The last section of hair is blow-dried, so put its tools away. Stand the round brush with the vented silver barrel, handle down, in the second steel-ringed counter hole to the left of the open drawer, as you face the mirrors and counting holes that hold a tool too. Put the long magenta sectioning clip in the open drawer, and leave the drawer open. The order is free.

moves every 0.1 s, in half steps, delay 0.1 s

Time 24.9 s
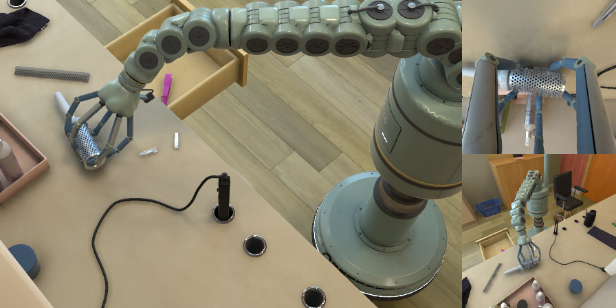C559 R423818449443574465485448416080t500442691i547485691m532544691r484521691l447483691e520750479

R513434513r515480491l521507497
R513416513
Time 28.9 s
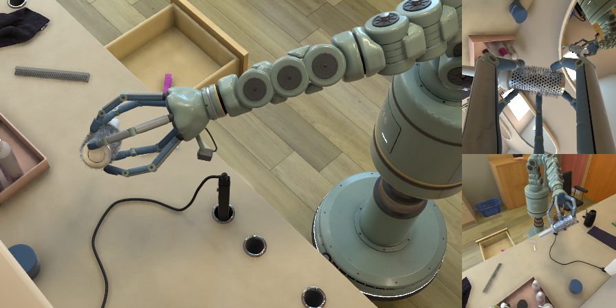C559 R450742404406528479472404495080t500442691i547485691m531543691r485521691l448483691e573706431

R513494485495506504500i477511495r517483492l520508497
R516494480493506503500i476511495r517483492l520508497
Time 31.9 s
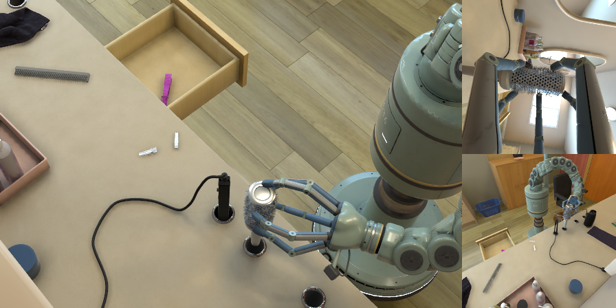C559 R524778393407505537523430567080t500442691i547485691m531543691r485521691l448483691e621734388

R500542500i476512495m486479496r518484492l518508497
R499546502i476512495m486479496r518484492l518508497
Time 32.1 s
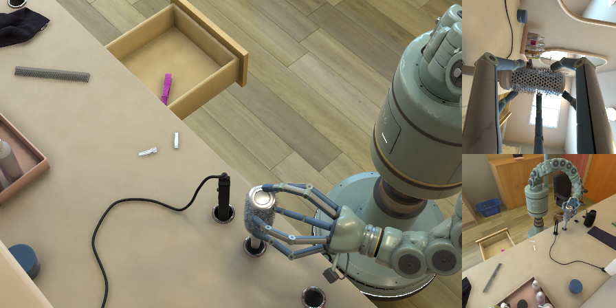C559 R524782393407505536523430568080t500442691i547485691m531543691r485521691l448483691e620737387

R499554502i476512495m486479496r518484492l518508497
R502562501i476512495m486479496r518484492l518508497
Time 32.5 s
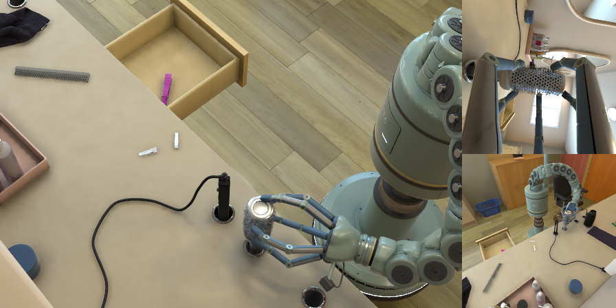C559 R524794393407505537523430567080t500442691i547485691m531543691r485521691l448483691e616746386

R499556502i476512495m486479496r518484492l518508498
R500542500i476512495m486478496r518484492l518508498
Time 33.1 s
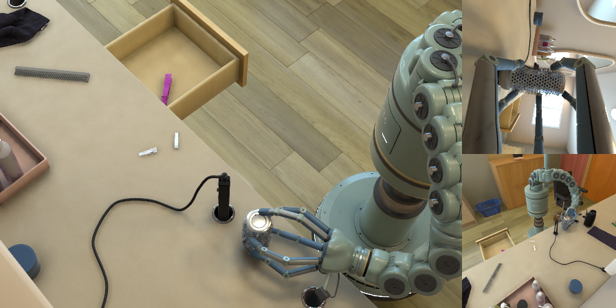C559 R524808393407505537523430567080t500442691i547485691m531543691r485521691l448483691e611759386

Ri476512495m486478496r518484492l518508498
Ri476512495m486478496r518484492l518508498
Rt500513499i479511496m488481497r515486494l515507498
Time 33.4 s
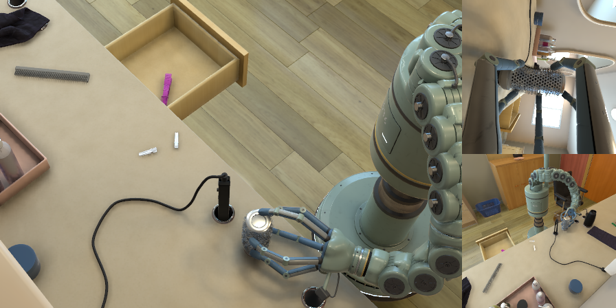C559 R524808393407505536523430567080t500442691i547485691m531543691r485521691l448483691e610759386

Rt500505500i491504499m495492500r506494498l506503500
Rt500499500i501500500m500501500r500501500l499500500
Rt500499500
Rt500499500i501500500m501501500r499501500l499500500
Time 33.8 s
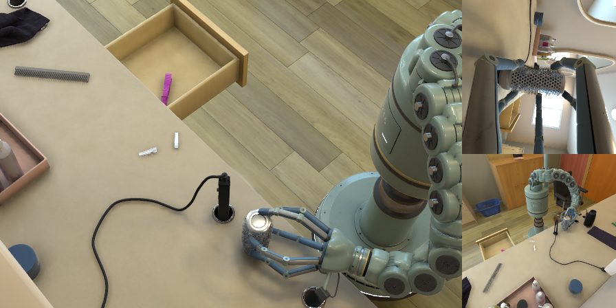C559 R524808393407505536523430567082t500440691i548485691m532544691r484522692l447483691e611759386

Rt500498500i502499500m501502500r499501500l499500500
Rt500496500i505498500m503504500r497504500l497499500
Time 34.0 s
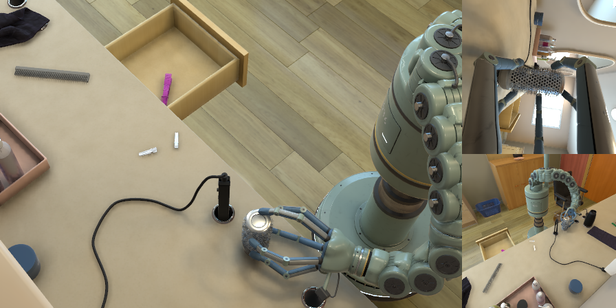C559 R524808393407505536523430567084t500439691i549484691m532544691r483523692l445482691e611759386

Rt500490500i512496500m506508500r491513500l491497500
Ri511496500r488517500l491497500
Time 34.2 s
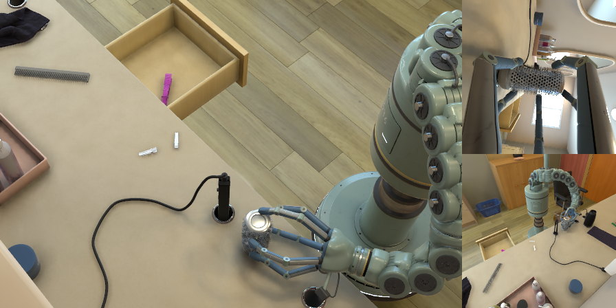C559 R524807393407505536523430567090t500436691i552483691m534547691r481526692l444482691e611759386

Rt500497500m503504500r487518499l495498500
Rt500502500r489516499l501500500
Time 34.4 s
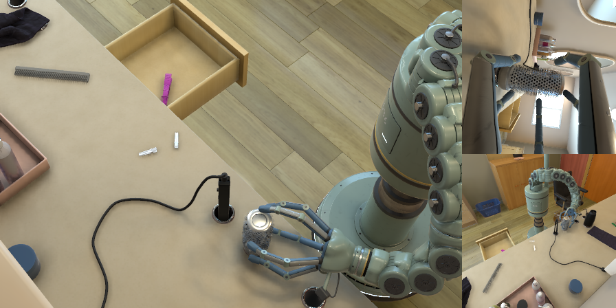C559 R524807393407505536523430567109t500429691i560480691m538552691r473538692l437479691e611759386

Rt500504500r491512500
Rt500505500
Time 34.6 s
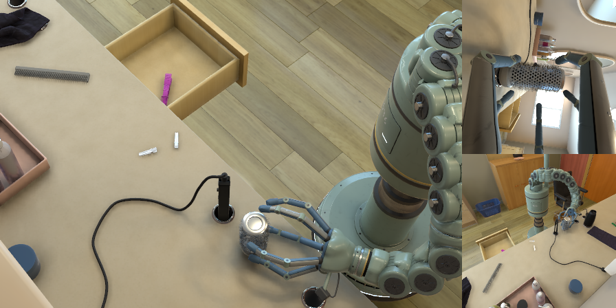C559 R524807393407505536523430567116t500431691i561480691m538552691r465548691l437480691e611759386

R508498496
R521492490e523490487
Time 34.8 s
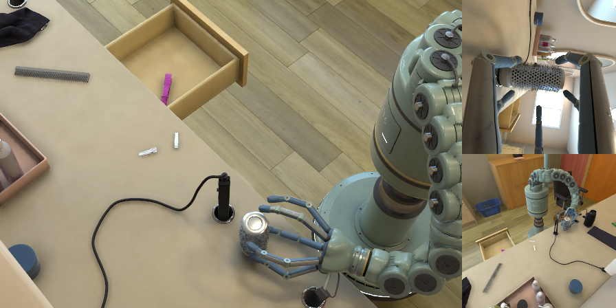C559 R524807393407505536523430567118t500434691i561480691m538552691r462552692l438480691e611759386

R539480485
R551466481
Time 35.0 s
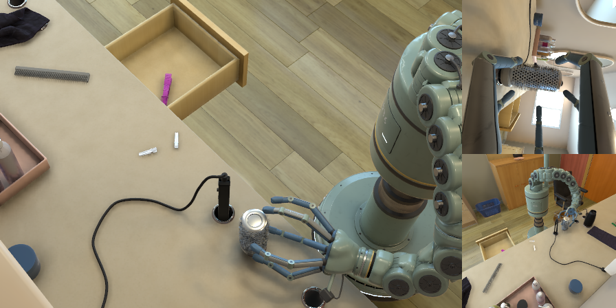C559 R527806391407505536523430568117t500435691i561480691m538552691r462552692l438480691e613758385

R549454480
R546444482
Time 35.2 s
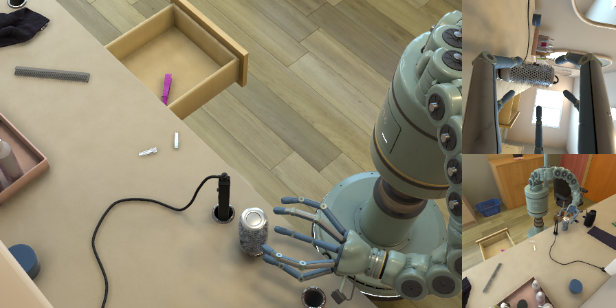C559 R532802389407505536522430568117t500435691i561480691m538552691r462552692l438480691e618755384

R535452487
R522466493
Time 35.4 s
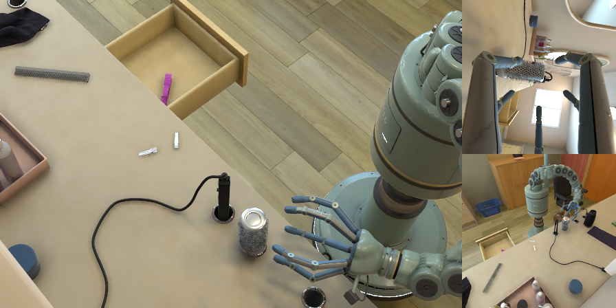C559 R537797388407505536522430568117t500435691i561480691m538552691r462552692l438480691e623750384

R511480495
hold
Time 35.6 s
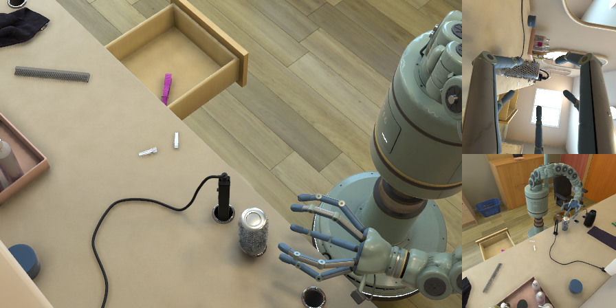C559 R539793387407505536522430568117t500435691i561480691m538552691r462552692l438480691e626747384

hold
hold
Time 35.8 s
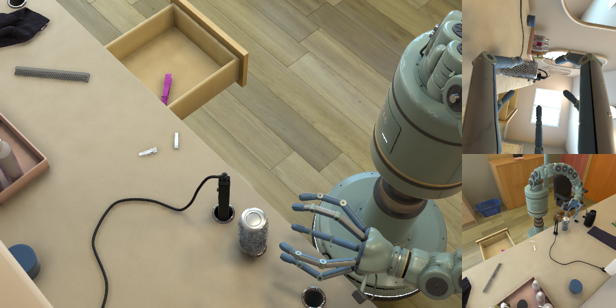C559 R539793387407505536522430568117t500435691i561480691m538552691r462552692l438480691e626747384

hold
hold
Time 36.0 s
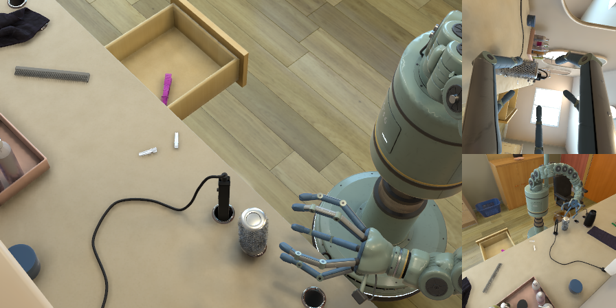C559 R539793387407505536523430568117t500435691i561480691m538552691r462552692l438480691e626747384

hold
hold
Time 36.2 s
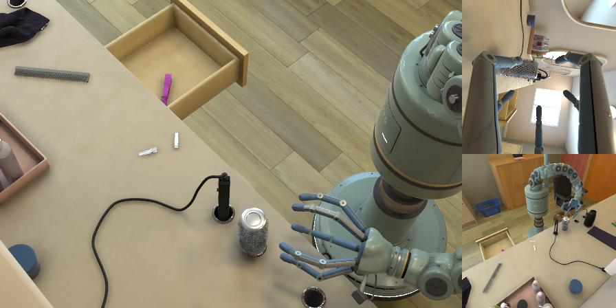C559 R539793387407505536523430567117t500435691i561480691m538552691r462552692l438480691e626747384

hold
hold
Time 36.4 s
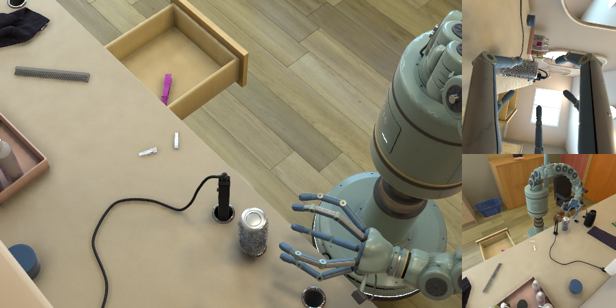C559 R539793387407505536523430567117t500435691i561480691m538552691r462552692l438480691e626747384

hold
hold
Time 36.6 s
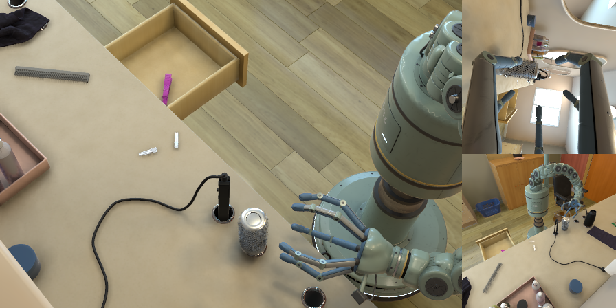C559 R539793387407505536523430567117t500435691i561480691m538552691r462552692l438480691e626747384

done
